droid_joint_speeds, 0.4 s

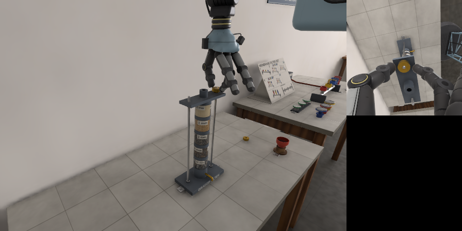R joints -17 51 -36 118 -120 -32 -59, 605 -126 380, 0 0 -100, -100 9 0, 38, tips 0 -32 176, 30 124 157, 0 29 178, -30 125 157. Torso joints 889. Base. Camera 107 344 568, 79 -46 -42, -51 -86 -2

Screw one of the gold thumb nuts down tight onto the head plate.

[0.29, -0.14, 0.36, 0.01, -0.42, 0.23, -1.50, 0.75, 0.000, 0.000, 0.000, 0.000, 0.000, 0.000, 0.000, 0.000, 0.000, 0.000, 0.000, 0.000, 0.000, 0.000, 0.000, 0.000]
